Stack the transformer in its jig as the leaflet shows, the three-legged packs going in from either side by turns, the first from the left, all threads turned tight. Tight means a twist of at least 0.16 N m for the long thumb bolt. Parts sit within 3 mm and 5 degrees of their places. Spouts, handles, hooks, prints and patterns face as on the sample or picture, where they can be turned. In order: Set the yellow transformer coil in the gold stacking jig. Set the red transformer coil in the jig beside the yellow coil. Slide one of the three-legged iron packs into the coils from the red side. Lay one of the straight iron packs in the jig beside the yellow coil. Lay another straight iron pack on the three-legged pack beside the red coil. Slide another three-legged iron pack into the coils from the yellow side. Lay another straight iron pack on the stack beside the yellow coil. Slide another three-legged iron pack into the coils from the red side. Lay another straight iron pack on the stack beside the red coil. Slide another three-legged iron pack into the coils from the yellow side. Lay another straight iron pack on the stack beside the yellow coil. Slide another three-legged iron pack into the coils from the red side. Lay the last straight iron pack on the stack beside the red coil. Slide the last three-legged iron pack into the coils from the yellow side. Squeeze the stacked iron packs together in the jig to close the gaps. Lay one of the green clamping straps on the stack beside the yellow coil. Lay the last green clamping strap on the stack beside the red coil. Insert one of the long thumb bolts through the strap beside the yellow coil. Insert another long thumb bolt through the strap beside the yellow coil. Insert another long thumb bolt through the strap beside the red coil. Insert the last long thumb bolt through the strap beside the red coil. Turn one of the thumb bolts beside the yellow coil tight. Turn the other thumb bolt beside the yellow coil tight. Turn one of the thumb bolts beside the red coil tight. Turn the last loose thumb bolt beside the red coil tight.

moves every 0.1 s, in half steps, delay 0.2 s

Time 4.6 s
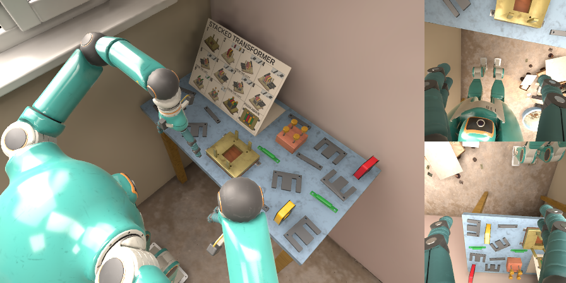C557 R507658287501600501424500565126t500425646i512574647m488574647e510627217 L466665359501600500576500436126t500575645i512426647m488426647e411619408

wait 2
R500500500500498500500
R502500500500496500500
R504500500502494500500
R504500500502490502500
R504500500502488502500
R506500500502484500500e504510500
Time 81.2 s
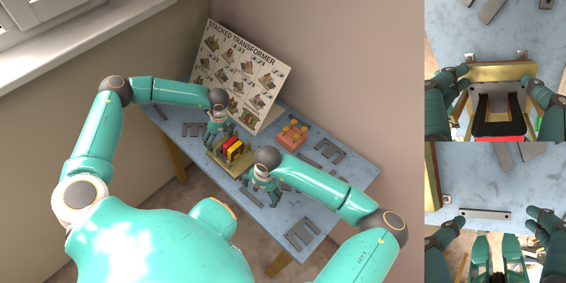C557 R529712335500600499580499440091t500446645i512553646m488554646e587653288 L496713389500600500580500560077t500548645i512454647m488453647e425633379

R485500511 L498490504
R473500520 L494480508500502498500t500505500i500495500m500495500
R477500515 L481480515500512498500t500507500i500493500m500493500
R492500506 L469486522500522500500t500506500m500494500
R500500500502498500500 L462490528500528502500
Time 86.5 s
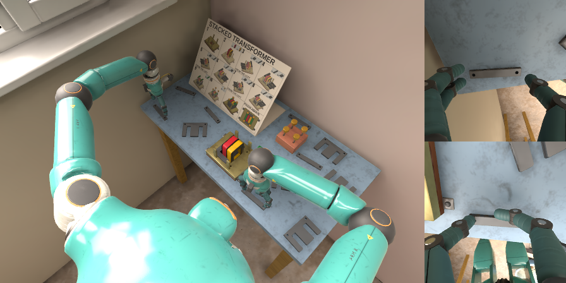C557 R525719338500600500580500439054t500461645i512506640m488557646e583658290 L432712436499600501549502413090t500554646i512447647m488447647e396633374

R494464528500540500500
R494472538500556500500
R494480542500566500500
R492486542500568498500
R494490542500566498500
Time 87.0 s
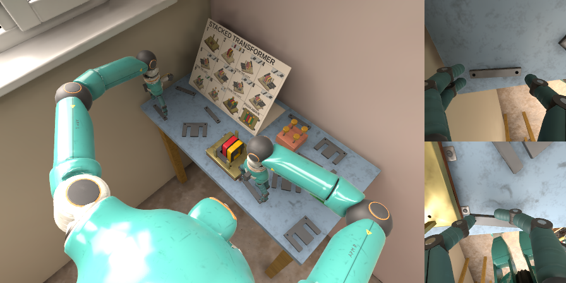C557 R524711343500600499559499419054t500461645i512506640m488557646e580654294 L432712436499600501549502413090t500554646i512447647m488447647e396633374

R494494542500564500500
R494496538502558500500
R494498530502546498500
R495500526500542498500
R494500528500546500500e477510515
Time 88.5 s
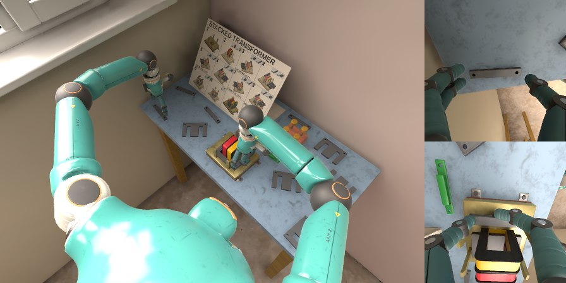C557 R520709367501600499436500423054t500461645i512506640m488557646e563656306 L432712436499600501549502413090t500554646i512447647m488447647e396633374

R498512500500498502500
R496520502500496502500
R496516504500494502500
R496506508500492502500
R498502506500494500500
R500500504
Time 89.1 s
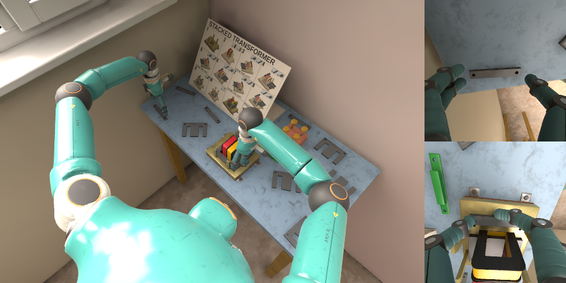C557 R520712368499600499438499421054t500461645i512506640m488557646e562657306 L432712436499600501549502413090t500554646i512447647m488447647e396633374

R500500504500500500500
R500500506500504500500
R498500504500506500500
R496500502500508500500
R496502500
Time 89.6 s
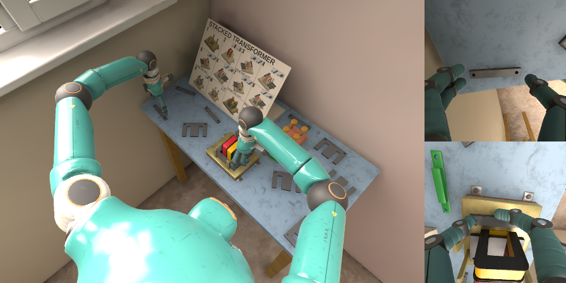C557 R520712369499600499437499422053t500462645i512506640m488557646e561657307 L432712436499600501549502413090t500554646i512447647m488447647e396633374

R496504498t500528493m500465498
R494504496t500518496i500511503m500467498
R492504494t500500501i500530507m500483501
R490504491t500486500i500542506m500494500
R488502491t500485500i500537503m500496500
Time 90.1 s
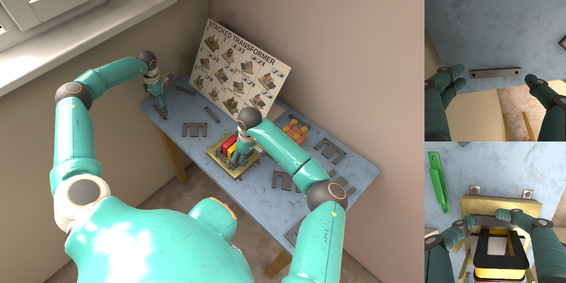C557 R519712368500600500435500424059t500460645i512516643m488556646e561657307 L432712436499600501549502413090t500554646i512447647m488447647e396633374

R492502494t500486500
Rt500489499
Rt500491499m500501500
Rt500492499m500501500
hold
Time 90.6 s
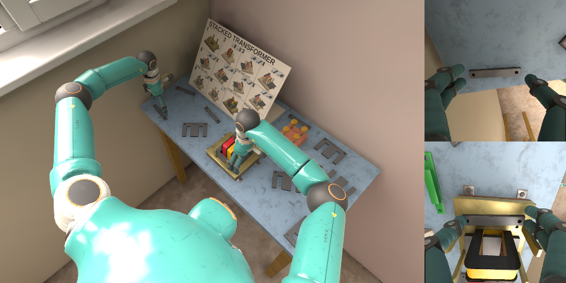C557 R518712367499600500435499424089t500446645i512552647m488551646e562658306 L432712436499600501549502413090t500554646i512447647m488447647e396633374

hold
R504492502t500495500
R506484500500494500500t500503500i500495500m500495500
R508486496500490500500t500507500
R511496491500486500500i500495500
R511502489500486500500t500505500
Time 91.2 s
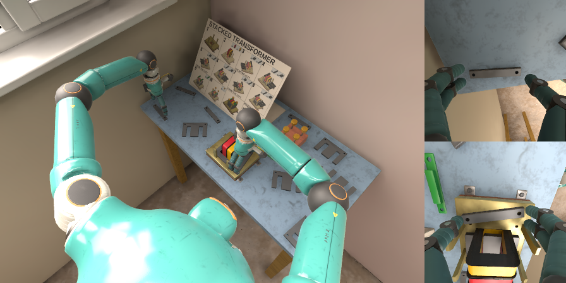C557 R518710367499600500437499422089t500444645i512551646m488550646e563657306 L432712436499600501549502413090t500554646i512447647m488447647e396633374

R513504489500486498500
R513504491500486498500t500502500
R513506491500488500500t500500501i500497500m500497500
R509508490500490500500t500506500i500493500m500493500
R504508492t500501500i500498500m500498500
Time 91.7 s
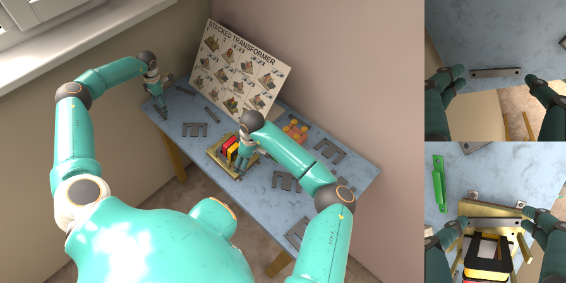C557 R521711364500600500448500415080t500451645i512547646m488547646e567657304 L432712436499600501549502413090t500554646i512447647m488447647e396633374

R502508498500500500500t500501500i500502500m500502500
R500508502500504500500
R496506504500510500500
R494502506500514500500i500501500m500501500
R492500508500516500500
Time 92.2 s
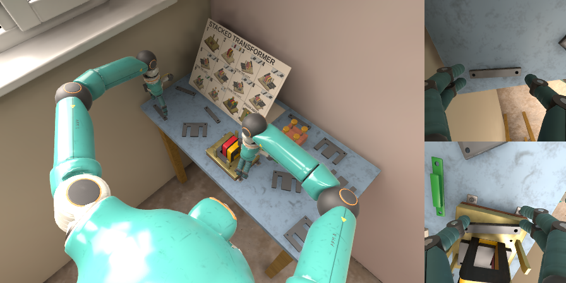C557 R522713363500600500450500414076t500453646i512546646m488546646e567658303 L432712436499600501549502413090t500554646i512447647m488447647e396633374

R492500508500516500500
R492500508500516500500
R492500506500516500500
R496500504500510500500
hold
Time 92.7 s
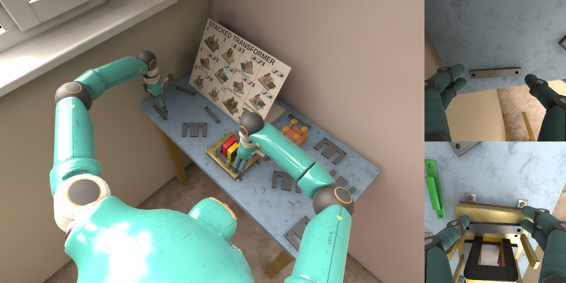C557 R520713365500600500437500423077t500452646i512546646m488547646e564658305 L432712436499600501549502413090t500554646i512447647m488447647e396633374

hold
hold
L498520500
L496536502500500498500
L498538502
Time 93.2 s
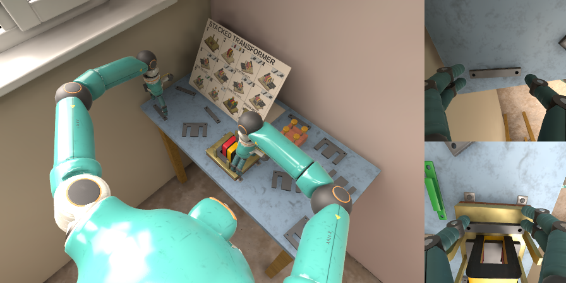C557 R520713365500600500434500425077t500452646i512546646m488547646e564658305 L432712436499600502549502413090t500554646i512447647m488447647e396633374

L500526502
L500514500
hold
hold
Lt500493500i500504500m500504500
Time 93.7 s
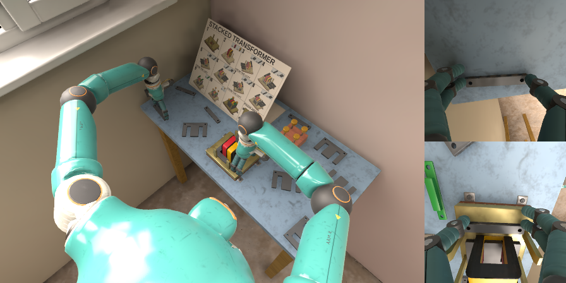C557 R520713365500600500434500424077t500452646i512546646m488547646e564658305 L432719437500600502549501413090t500554646i512447647m488447647e397638374

Lt500486500i500512500m500511500
Lm500512500
Lt500491500i500512500m500512500
Lt500505500i500512500m500499500
Li500512500
Li500512500
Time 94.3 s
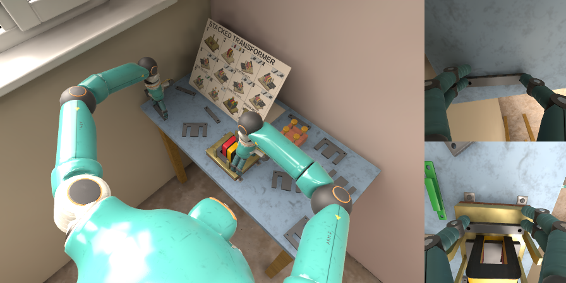C557 R520713365500600500434500425077t500452646i512546646m488547646e564658305 L432719437500600501549501413076t500547646i512458647m488450647e397637374

Li500512500
Lt500498500i500501500m500501500
Lt500484499i500507498m500512500
Lt500469495i500515494m500523498
Lt500462491i500523491m500530496
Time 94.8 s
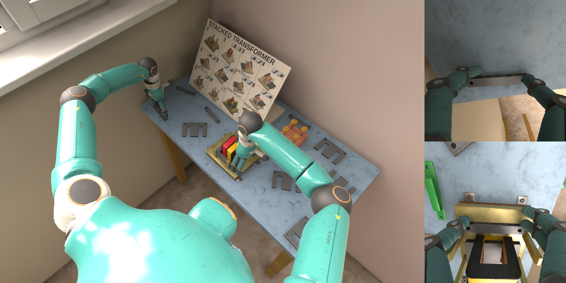C557 R520713365500600500434500424077t500452646i512546646m488547646e564658305 L432719437500600501549501413070t500550646i512473647m488451647e397637374

Li500518494
Li500509497
Li500502500
Lt500472493
Lt500472493i500499501
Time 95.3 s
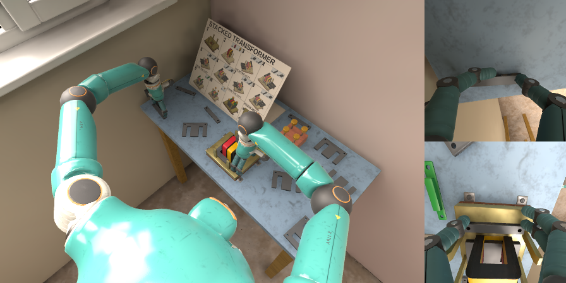C557 R520713365500600500434500424077t500452646i512546646m488547646e564658305 L432719437500600501549501413053t500538644i512494639m488443646e397638374

R500498500
R502490496 L500498500
R508482492500504500500t500496500i500504500m500504500 L500494500
R523482491500512500500t500493500i500507500m500507500 L500484500
R537486490500522500500m500506500 L504472498500498500500
R547490487500528500500 L521466487500486500500
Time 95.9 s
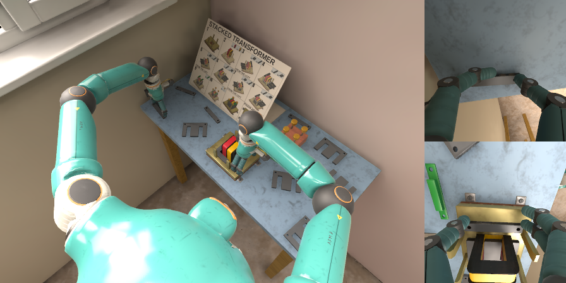C557 R521710364500600500433500426080t500451646i512548647m488548646e567657304 L432718437500600501549501413053t500537645i512493640m488442646e397637374

R553494485498532500500 L542466472500470500500
R555496485498536500500 L563472457500454500500
R559498485500538500500e532510470 L579478446500442500500
R573498482500546500500e540512462 L586484441498438502500
R589496479500556500500 L588486441498436500500
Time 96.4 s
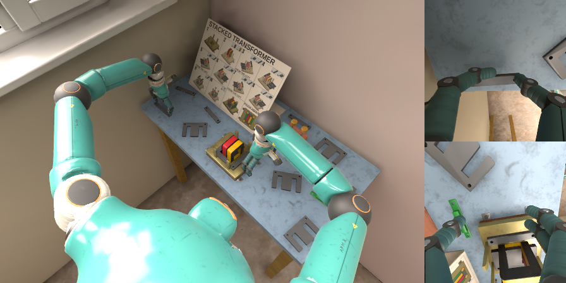C557 R533708361500600500416500446090t500446646i512553646m488553646e574657299 L440711431500600502566501425053t500537645i512493640m488442646e396632374

R600498476498562500500 L588490441500434500500
R604498474498566500500 L588488441500434500500e539488510
R604504474500566500500 L588492439500434500500
R604506474500564500500 L588496441500434500500
R604510474500564500500 L588498441498436500500
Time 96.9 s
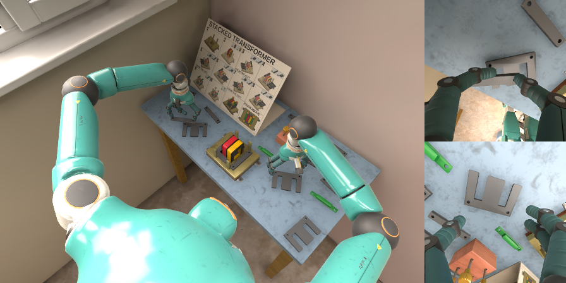C557 R560708354499600500400499503090t500446646i512553646m488553646e588659283 L466707413499600501598501481053t500537645i512493640m488442646e406629377

R602510474500564500500 L588498441498436500500
R598512476500562500500 L583500443500438500500
R589514477500558500500 L577502446500442500500
R571512482500546498500 L561504457500452500500
R549508489500532498500 L544502472500466500500
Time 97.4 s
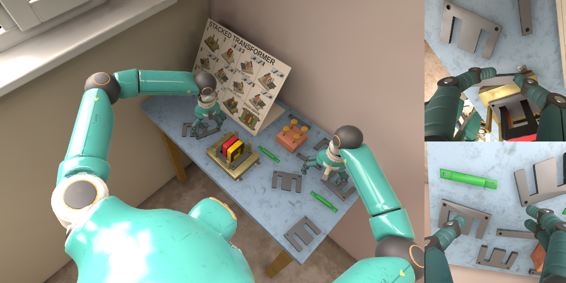C557 R588710347499600501419498559090t500446646i512553646m488553646e595659271 L490707397499600500592501539053t500537645i512493640m488442646e422630379

R526504495500516500500 L521500487500482498500
L506500494
hold
R498500500
hold
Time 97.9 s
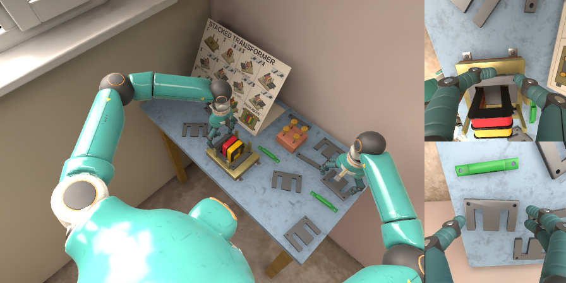C557 R597712345499600501433498574090t500446646i512553646m488553646e596659269 L498707391500600500581500558053t500537645i512493640m488442646e427631379

hold
L502508496500502502500
L506514492500504502500
L506512492500508500500
L506504494500508500500
L506500498
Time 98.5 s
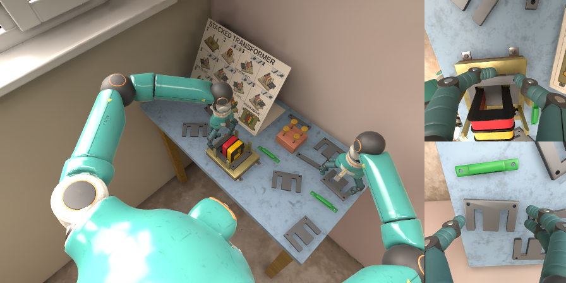C557 R597712344499600501433499574090t500446646i512553646m488553646e596659269 L499709390499600500583501556053t500537645i512493640m488442646e428632378

hold
L504500502
L504500502500496500500e506492500
L502500498500492500500e504492500
L500500498500492500500
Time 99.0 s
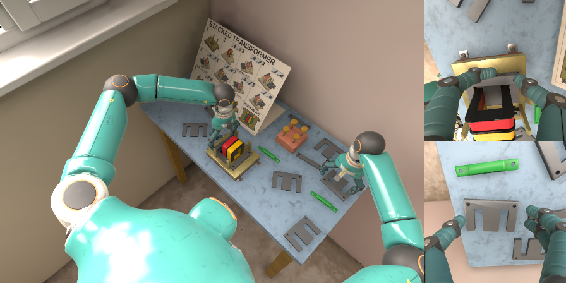C557 R597712344499600501433499574090t500446646i512553646m488553646e596659269 L500710390499600500584501554053t500537645i512493640m488442646e430632378

hold
L498502498t500474493m500535498
L494502496t500483497i500490504m500532499
L490502493t500502501i500470507m500518501
L489502489t500515501i500462507m500507501
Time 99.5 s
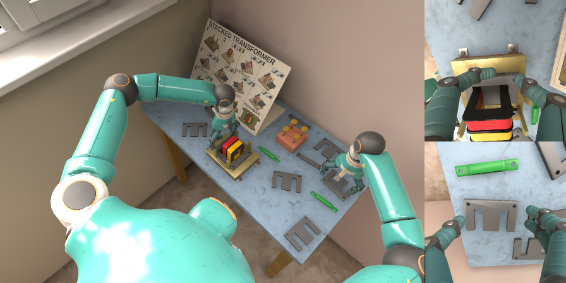C557 R597712345499600501433499574090t500446646i512553646m488553646e596659269 L500710390499600500582501558052t500537645i512493640m488441646e429631378

L489502489t500516500i500463503m500504500
Lt500515500m500501500
L498500498t500511499
L500500500t500509499
Lm500499500
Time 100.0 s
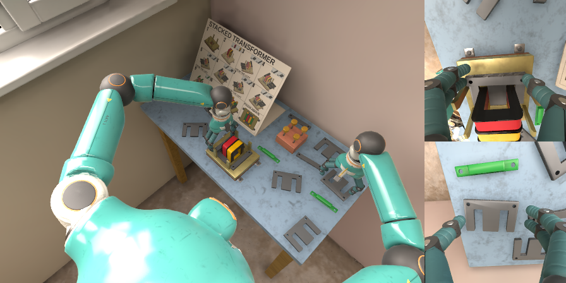C557 R597712344499600501433499574090t500446646i512553646m488553646e596659269 L498710388499600500582501558084t500551646i512452647m488448647e427631379

hold
Lt500501500
Lt500499500
L500490502t500498500
L498484504t500494500i500504500m500504500
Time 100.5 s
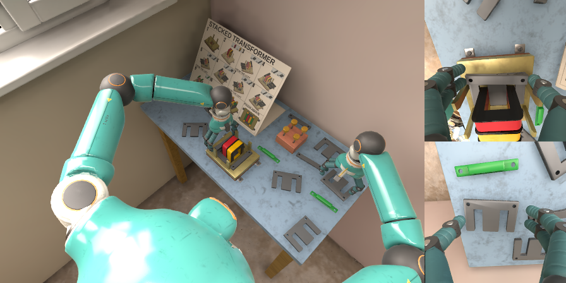C557 R597712344499600501433499574090t500446646i512553646m488553646e596659269 L497710388499600500582501558094t500559645i512448647m488447647e427631379

L496488506502502500500t500493501
L492496508502504500500i500504500m500505500
L492502508500504498500t500496500i500503500m500504500
L494504508500504498500t500497500
L494504506500504500500
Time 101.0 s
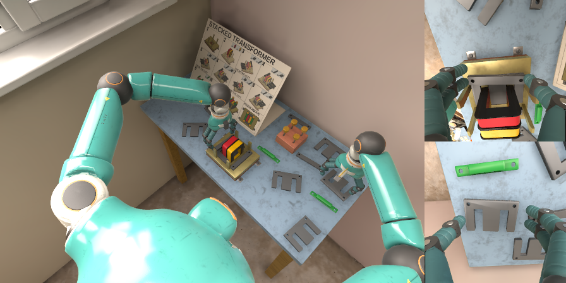C557 R597712344499600501433499574090t500446646i512553646m488553646e596659269 L496708389499600501583500556083t500552646i512451647m488451647e426630379

L494506506500504500500t500501500
L494508506t500496500i500504500m500504500
L494510506t500498500i500501500m500500499
L496510504t500495500i500504500m500503500
L500510502t500499500i500499500m500498500
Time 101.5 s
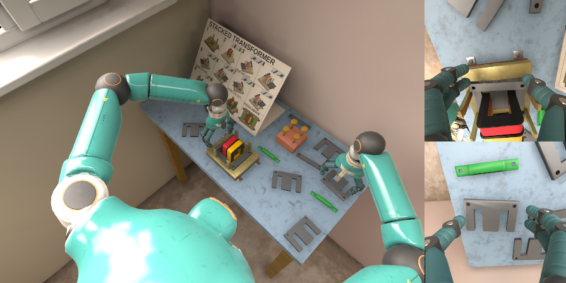C557 R597712344499600501433499574090t500446646i512553646m488553646e596659269 L495710391500600500584500554076t500548646i512455647m488455647e424631379

L504506498500498500500
L506502496500496500500t500501500
L508500496500492500500
L506500494500488500500
L504500496
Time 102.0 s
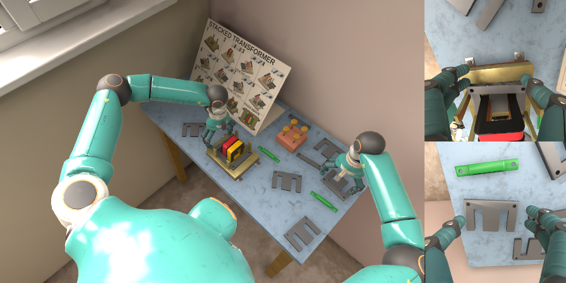C557 R597712344499600501433499574090t500446646i512553646m488553646e596659269 L495711391500600500583500556076t500547646i512454647m488454647e425632379

hold
hold
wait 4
R500520494500502500500
R500538492
R500540494
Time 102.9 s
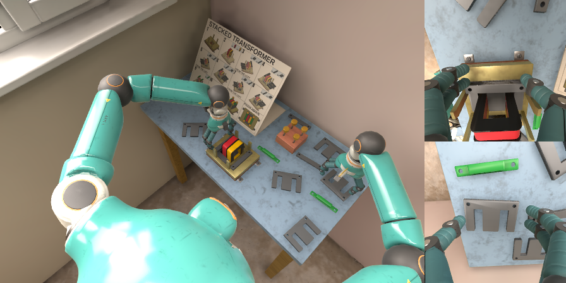C557 R597712344499600501433499574090t500446646i512553646m488553646e596660269 L496711390500600500581500559076t500547646i512454647m488453647e425632379

R500526498
R500514498
hold
hold
Rt500507500i500495500m500495500
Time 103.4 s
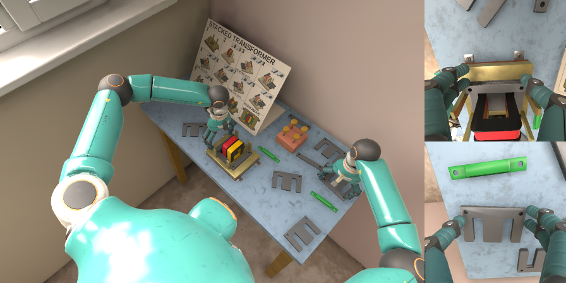C557 R597719343499600501433499574091t500446646i512553646m488553646e596663268 L496711390500600500581500559076t500547646i512454647m488453647e425632379

R500504500t500508500
Ri500495500m500495500
Rt500505500i500494500m500494500
Ri500494500
Ri500499500m500494500
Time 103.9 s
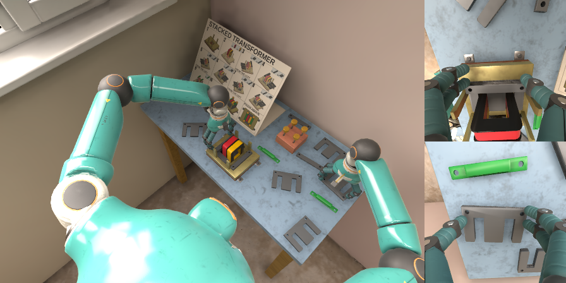C557 R597719343499600501433499574083t500449645i512550646m488549646e596663268 L496711390500600500581500559076t500547646i512454647m488453647e425632379

Rt500504500m500499500
Rt500505500
hold
Rt500505500
hold
Rt500505501
Rt500507501i500494501m500494501
Rt500521499i500483500m500483500
Rt500534495i500473498m500473498
Rt500536492i500470496m500471496
